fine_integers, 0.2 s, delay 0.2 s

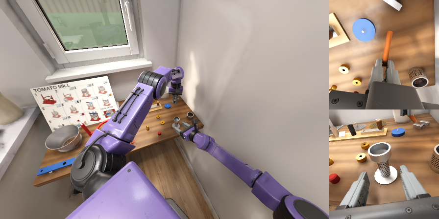R 496 286 36, 20 90 -38, 98 -22 0, 60. L 618 431 93, -8 -7 -99, 58 -81 1, 9. Head 43 44. Camera 110 56 624, 52 49 -70, 69 -73 0
49639,28617,3610,-16805,-13380,-11296,6000,61765,43111,9251,29459,9425,-1531,943,7564,7763

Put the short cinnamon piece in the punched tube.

49632,28627,3610,-16806,-13384,-11296,6000,54288,36115,14021,23496,11937,-9425,753,7550,7766
